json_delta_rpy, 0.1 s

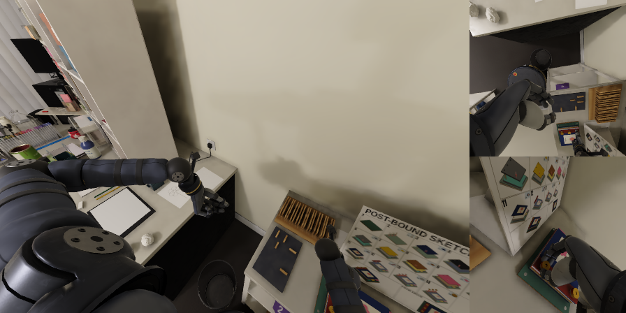R 458 -229 61, 0 0 -100, 5 -100 0, 12, tips 14 33 124, 23 60 125, 6 60 125, -11 43 56, -22 42 51. L 388 235 305, 33 -81 -49, 19 -45 87, 17, tips 15 -31 125, 24 -62 126, 6 -63 125, -10 -40 66, -21 -39 60. Base. Camera 125 41 809, 67 37 -64, 48 -88 0

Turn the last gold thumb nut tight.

{"right": {"rotation": {"roll": 0.0, "pitch": 0.0, "yaw": 0.4}, "grip": 0.00, "thumb": {"thumb_x": -1.1, "thumb_y": -4.7, "thumb_z": 1.5}, "index": {"index_x": 0.8, "index_y": 3.2, "index_z": 1.1}, "middle": {"middle_x": 0.0, "middle_y": 2.1, "middle_z": 1.5}}}
